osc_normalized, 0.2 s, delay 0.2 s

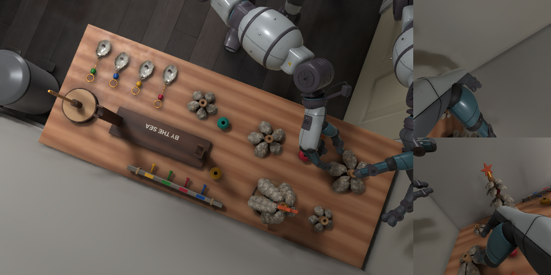R 578 339 106, 28 81 -52, 94 -33 0, 21, tips 21 29 153, 22 87 154, 9 55 93. L 656 393 333, 83 -54 -14, -49 -82 30, 119, tips 21 14 152, 30 -130 154, 6 -130 154. Base. Camera 730 10 1166, -7 -3 -100, -36 93 0

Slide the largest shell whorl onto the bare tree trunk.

[0.005, 0.073, -0.066, -0.005, 0.006, 0.028, 0.64, 0.000, 0.000, 0.000, 0.000, 0.000, 0.000, 0.000, 0.000, 0.000, 0.000, 0.000, 0.000, 0.000, 0.000, 0.000, -1.00, 0.000, 0.000, 0.000, 0.000, 0.000, 0.000, 0.000, 0.000, 0.000, 0.000, 0.000, 0.000]
